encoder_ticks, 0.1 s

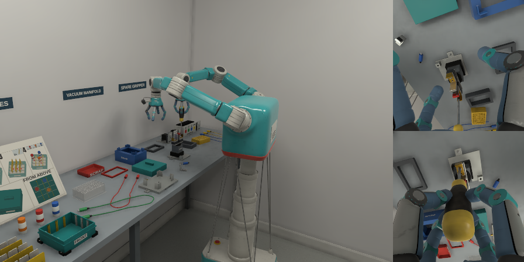R joints 120 30 -95 76 -57 83 129, 469 -27 1143, 1 -2 -100, -41 91 -2, 26, tips 0 -19 122, 20 0 122, 0 20 122, -19 0 122. L joints 112 40 -98 65 -60 86 64, 553 156 1129, 0 1 -100, 94 35 0, 64, tips 0 39 123, 96 0 109, 0 -39 123, -96 0 109. Torso joints 478. Base. Camera -329 1670 1549, 36 -89 -27, -92 -39 4
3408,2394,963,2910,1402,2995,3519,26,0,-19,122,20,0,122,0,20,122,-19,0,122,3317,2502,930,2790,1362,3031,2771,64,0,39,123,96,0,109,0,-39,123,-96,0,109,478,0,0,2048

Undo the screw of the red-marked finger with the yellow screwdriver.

3373,2401,1016,2920,1356,3015,3196,11,0,12,99,-20,1,91,2,-20,88,19,1,93,3317,2502,930,2789,1362,3031,2770,64,0,39,123,95,0,110,0,-39,124,-96,0,109,478,0,0,2048
